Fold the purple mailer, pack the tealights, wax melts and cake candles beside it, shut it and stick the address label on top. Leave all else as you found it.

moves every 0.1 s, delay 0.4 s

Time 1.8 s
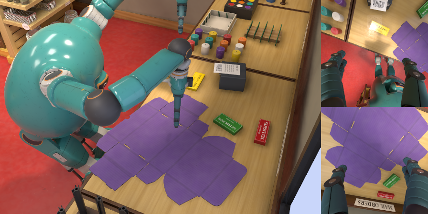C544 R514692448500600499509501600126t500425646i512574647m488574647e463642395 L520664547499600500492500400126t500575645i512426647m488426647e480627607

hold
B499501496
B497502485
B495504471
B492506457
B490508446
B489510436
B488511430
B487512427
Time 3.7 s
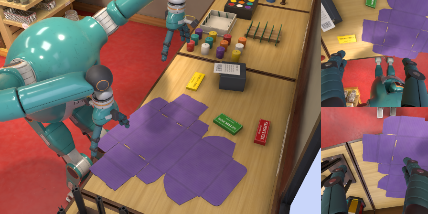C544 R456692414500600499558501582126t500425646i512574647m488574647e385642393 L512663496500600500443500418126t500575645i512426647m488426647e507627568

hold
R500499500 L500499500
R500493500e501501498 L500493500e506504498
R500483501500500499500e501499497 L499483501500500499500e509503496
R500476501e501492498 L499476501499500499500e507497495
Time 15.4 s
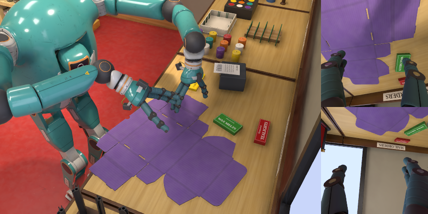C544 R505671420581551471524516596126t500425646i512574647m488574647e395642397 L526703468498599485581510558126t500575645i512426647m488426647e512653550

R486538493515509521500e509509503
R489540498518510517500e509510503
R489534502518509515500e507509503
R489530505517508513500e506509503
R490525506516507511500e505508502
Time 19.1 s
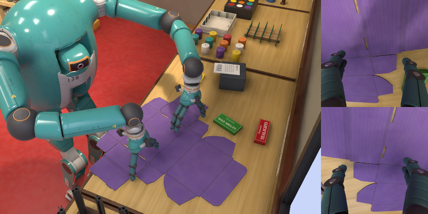C544 R486729420514599504548490587126t500425646i512574647m488574647e405665403 L527730468498599485580510559126t500575645i512426647m488426647e511668549

hold
Rt500502501 Lt500498501
R499502505 L495502500
R499502510 L489501500e501498504
R497501509502499500500 L486501502499498502500
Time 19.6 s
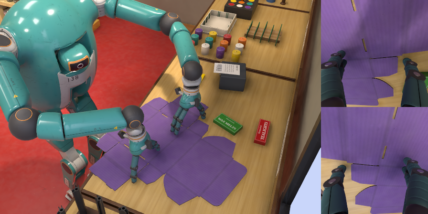C544 R486731420514599503548491587126t500424645i512574647m488574647e406665403 L527732468499599486580509559126t500576645i512426647m488426647e510668549

R495501504502498500500t500505502 L487500504499497502500t500496502
R493501501501496499500 L487501506500496501500
R493502501501496499500t500505502 L486501506500495501500
R493502501502496500500 L486501505499496501500t500496501
R494502501502497501500t500504502 L489501505499496501500
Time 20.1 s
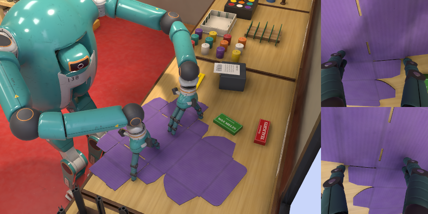C544 R486731423514599503546491588126t500423645i512574647m488574647e405665403 L523732468499599486580510560126t500577645i512426647m488426647e511668551

R495503500 L493502503t500496501
R497503500501500500500 L497502501500499502500
hold
Rt500503501 Lt500496502
R499502500 L498501500
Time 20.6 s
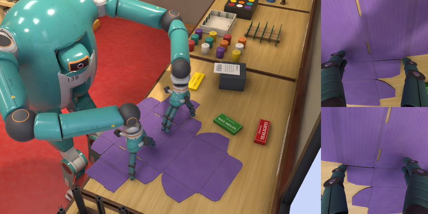C544 R483731423514599504540491591126t500425646i512574647m488574647e403665402 L517732471500599485575510565126t500575645i512426647m488426647e511668554

R499496499 L497496500500499501500
R499490498501501499500t500502500 L496491500501498500500
R499485497501501498500 L491491499502494499500t500497501
R500485497500500498500t500498499 L484496499505489498500t500501499
R500486497500500498500t500497499 L480501499506488497500t500503499
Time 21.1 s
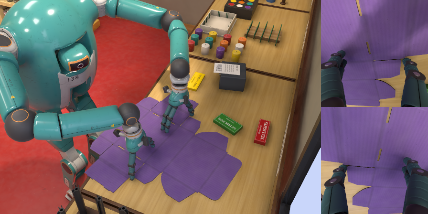C544 R483731423513599504540491591126t500427646i512574647m488574647e403665402 L516731471500599486575510566126t500574646i512426647m488426647e511668554

R500486497 L482503499506488497500
R500492498500500499500 L487506499504492498500
L494509500503496499500
R500501500 L497512500
L499511500
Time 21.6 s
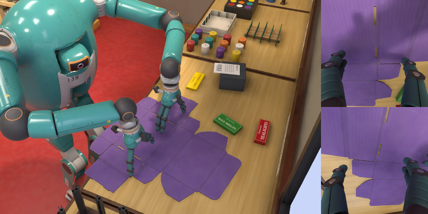C544 R483723421517598504540489591126t500426646i512574647m488574647e401661400 L508730471506600495562501578126t500575646i512426647m488426647e511667549

L500510500
hold
hold
hold
hold
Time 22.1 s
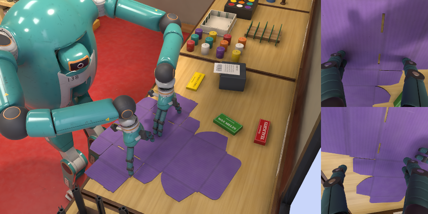C544 R483722422517598504540489591126t500425646i512574647m488574647e400661400 L507733471506600496559500580126t500575646i512426646m488426647e510669548

hold
hold
R501500498 Lt500499500i500501501
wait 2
Lt500499500
hold
R501500499
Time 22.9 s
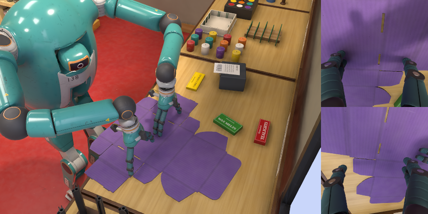C544 R483722421517598504540489591126t500425646i512574647m488574647e400661400 L507733471505600495560501580126t500575645i512426647m488426647e510669548

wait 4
Lt500499501i500502501
hold
hold
hold
R487497513495489500500t500508500i500492500m500492500 L499508500
R475494527490477500500t500512500i500488500m500488500 L499509500
R470493531488473500500t500512500i500489500m500489500 Lt500498500
R470494531488473500500t500509499i500490499m500490499e496488497
R472496531488472500500t500507500i500489500m500489500
R474497532488472500500t500506500i500489500m500489500
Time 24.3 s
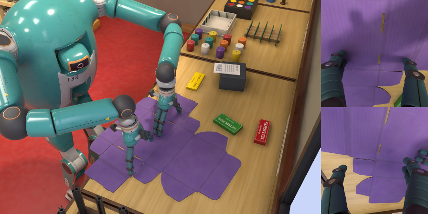C544 R479721425517599501529494596123t500429646i512569647m488569647e399660399 L507733471505600495560501580126t500575645i512426647m488426647e510669548

R476499532488472501500t500506500i500488500m500488500 Lt500499501
R479500532488473501500t500506500i500489498m500489498
R481502532488472500500t500507500i500489493m500489493
R483504532488472500500t500508500i500488487m500488487 Lt500498501i500503501
R485506529489475500500t500509498i500488486m500488486
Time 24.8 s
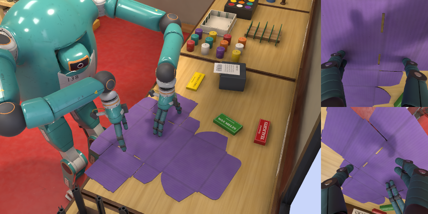C544 R464718443521597486477518596092t500443646i512552647m488552647e400655399 L507733471505600495560501580126t500575645i512425647m488426647e510669548

R488508525490477500500t500509494i500496493m500496493
R491513518493483501500t500509491i500496495m500496495 Li500503501
R495517511496490501500t500510488
R498520504t500510492i500499499m500499499
R499520501500499500500t500507500i500495498m500495498
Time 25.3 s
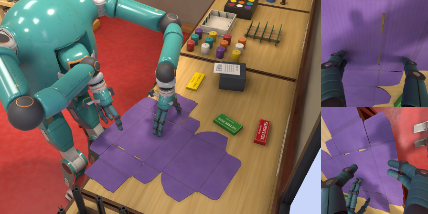C544 R454720461530593477435538566061t500455645i512533633m488533633e411656406 L507733471505600495559501580126t500575645i512426646m488426647e510669548

R500513500t500498500i500499500m500499500
Rt500500496
Rt500501494
Rt500503498i500497499m500497499
R500502499t500501499i500501500m500501500 Li500504502
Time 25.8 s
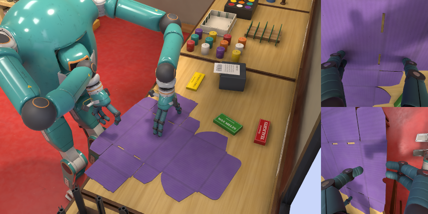C544 R452730465533591476426541554044t500468635i512529630m488529630e414662409 L507733471505600495559501580126t500575645i512426646m488426647e510669548

R500509499t500503499i500499500m500499500
R500516500500499500500t500500499i500502500m500502500
R501517499
R503515497
R507510494i500501500m500501500 Li500504502
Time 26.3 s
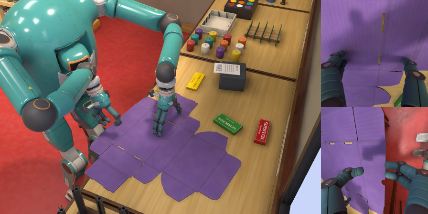C544 R452732465533591476427541554042t500469630i512529630m488529630e414663409 L507733471505600495559501580126t500575645i512426646m488426647e510669548

R511504492
R510495493500500499500
R506489496499500498500
R505481496
R506475495499500498500i500499500m500499500
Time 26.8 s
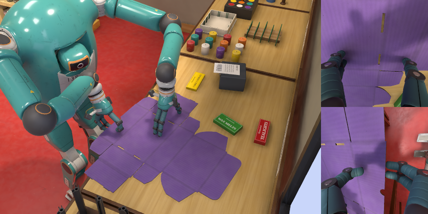C544 R455738463533591476426541554044t500469629i512530630m488530630e413666408 L507733471505600495559501580126t500575645i512426646m488426647e510669548

R511473492499500498500i500498500
R515475490499500498500i500497499m500497499
R520478487499500499500i500496499m500496499 L499510501503500498500i500505502
R523482485i500495499m500495499
R526489483501500501500
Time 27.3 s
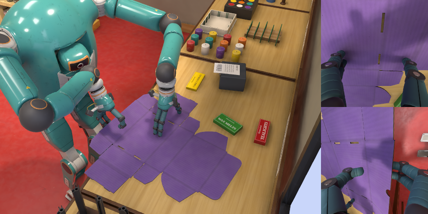C544 R458728461536590474427544553047t500469629i512533631m488533631e412659407 L507732471505600495559501581126t500575646i512425646m488426647e510669548

R527495482502500502500i500494498m500494498
R526502482503500503500m500495499 Li500506502
R524508483503500504500
R521512486503501505500i500495499m500495499
R518513488503501504500 Li500506503
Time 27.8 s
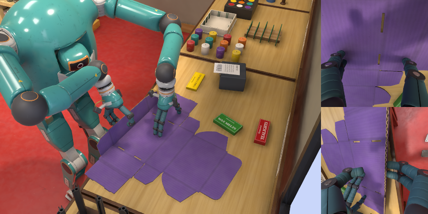C544 R469720453535590475427543553045t500469629i512531631m488531631e410652405 L507733471505600495559501581126t500575646i512425646m488426647e510669548

R513513490502500503500
R510512492501500502500i500499500 Li500507503
R507510494
R505508496i500501502
Rm500498502
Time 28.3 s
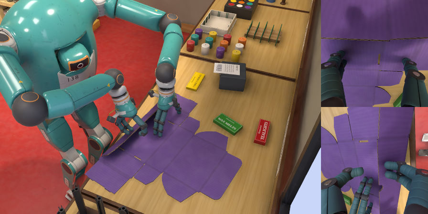C544 R478725446528594480424535555042t500469629i512527629m488529629e411654405 L507733471506600495558501581126t500575646i512425646m488426647e510669548

Ri500502503m500499503 Lt500499500i500508503
Ri500503503
Ri500504504m500499504
Ri500504504m500500504 Lt500499501
Ri500505504 Li500509503
Ri500505504m500500504
Ri500505504
Ri500506504 Li500509503
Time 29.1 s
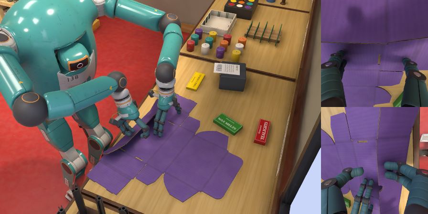C544 R479725446527594481423533555042t500469629i512527629m488529629e411654406 L507733471505600495558501581126t500575645i512425646m488426647e510669548

Ri500506504m500500504
hold
Ri500506504
Ri500506504
Ri500506504m500500504 Li500510503
Ri500506504 Lt500498500
Ri500506504
Li500510504
hold
Lt500498501
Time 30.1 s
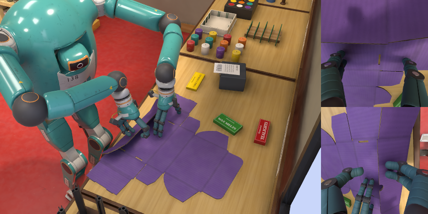C544 R479725446527594481423533555044t500469629i512530631m488530630e411654406 L506733470506600495558501582126t500575645i512425646m488426647e510669548

Li500511504
Ri500505503
Li500511504
hold
Lt500498501
hold
Ri500504502 Li500512504
Ri500503502
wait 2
Ri500502502 Li500512505
hold
Ri500501501
Lt500498501
Rm500500503 L500509502i500512504
Ri500501501
Ri500500501
hold
Li500512503
Ri500500501
hold
Ri500499501
hold
Rm500501504
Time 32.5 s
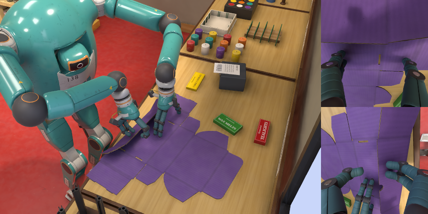C544 R479725446528594481423533555045t500469629i512531631m488530630e411654406 L506733470506600495558501581126t500575645i512426646m488426647e510669548

Li500513504
hold
Ri500498500
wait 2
Rm500502504 Li500513505
Ri500498500
Lt500497501
Ri500497500
hold
Lt500498501
Rm500503504
hold
Li500513504
R503507497m500503505
R500501498498499498500i500496500 Lt500499500
R496494500497497496500
R489491504496498496500i500499500
R483491509497500496500i500502500m500502501e497492498
R480494512497500496500
R480497513497500496500m500499498
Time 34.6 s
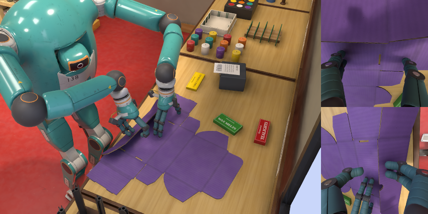C544 R478723446531593480423536552044t500469629i512528631m488531633e410653405 L506733470505600495558501581126t500575645i512426647m488426647e510669548

R480502513498500497500i500501500m500498497
R481505512499500498500m500497497
R488505508
hold
hold
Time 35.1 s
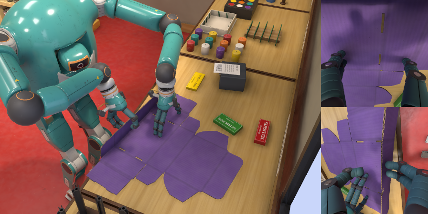C544 R468720452537589475426545550045t500469629i512530631m488532633e409651404 L506733470505600495558501581126t500575645i512426647m488426647e510669548

hold
hold
Lt500498501
R500502500
R500503501
hold
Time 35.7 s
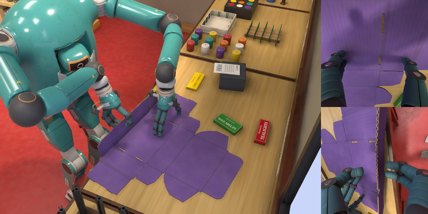C544 R465721454538589475426545550044t500469629i512530631m488530631e409653404 L506733470505600495558501581126t500575645i512426647m488426647e510669548

hold
Lt500497501
R502500498
R512496492500500501500
R522494486500500502500
R526500483502500504500
R526506483503500505500 Lt500497502
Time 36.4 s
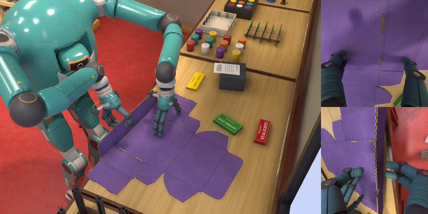C544 R465722455538589475426545550044t500469629i512530631m488530631e409653404 L506733470505600495558501581126t500574646i512426647m488426647e510669548

R522511485503500505500m500499499
R518514488503500504500
R513514491502500503500i500499500m500498499 Lt500497501
R510512494501500502500i500498500
R507510495m500497500
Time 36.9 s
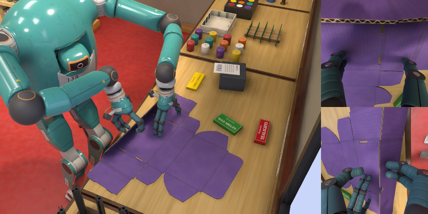C544 R477722446531592478423538551045t500469629i512531631m488531631e410652405 L506733470505600495558501581126t500574646i512426647m488426647e510669548

Rm500497501 Lt500498500
R504506497500501499500i500498502m500497502 Lt500499500
Rm500497503
Ri500498503
Lt500499500
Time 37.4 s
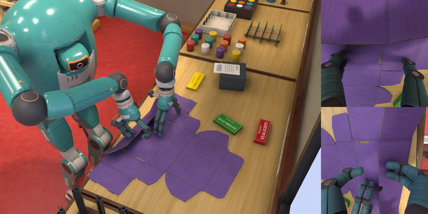C544 R480725444528594481421533552045t500469629i512531629m488531628e411653406 L506733470506600495558501582126t500574646i512426647m488426647e510669548

Ri500498503m500497503
Ri500498503
Rm500497503 Lt500499501i500512504
Ri500498503 Lt500498501
Rm500497503
